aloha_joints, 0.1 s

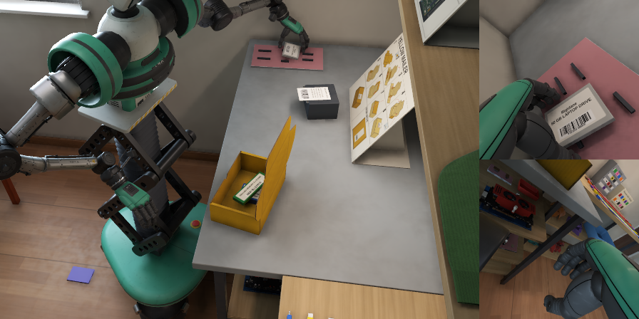R joints -42 60 -42 128 -58 -62 103, 157 -228 745, 19 -9 -98, 98 -8 19, 40, tips 15 19 124, 21 75 125, 4 75 126, -13 75 122, -27 77 109. L joints 0 54 58 34 60 -67 -65, 211 790 826, -4 -4 -100, -96 -27 5, 88, tips 15 4 124, 21 -98 126, 4 -98 125, -13 -99 122, -28 -98 106. Torso joints 321. Base. Camera 910 -999 2000, -34 63 -70, 88 47 -1
[0.004, 0.937, 1.013, 0.595, 1.041, -1.175, -1.134, 0.91, 0.015, 0.004, 0.124, 0.021, -0.098, 0.126, 0.004, -0.098, 0.125, -0.013, -0.099, 0.122, -0.028, -0.098, 0.106, -0.738, 1.050, -0.737, 2.233, -1.014, -1.074, 1.793, 0.42, 0.015, 0.019, 0.124, 0.021, 0.075, 0.125, 0.004, 0.075, 0.126, -0.013, 0.075, 0.122, -0.027, 0.077, 0.109, 0.321, 0.000, 0.000, 0.000]

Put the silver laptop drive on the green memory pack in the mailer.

[0.006, 0.939, 1.011, 0.592, 1.040, -1.175, -1.133, 0.91, 0.015, 0.004, 0.125, 0.021, -0.099, 0.125, 0.004, -0.098, 0.125, -0.013, -0.099, 0.122, -0.028, -0.098, 0.106, -0.738, 1.051, -0.737, 2.234, -1.012, -1.073, 1.792, 0.42, 0.015, 0.020, 0.124, 0.021, 0.075, 0.125, 0.004, 0.075, 0.126, -0.013, 0.074, 0.122, -0.028, 0.077, 0.109, 0.321, 0.000, 0.000, 0.000]
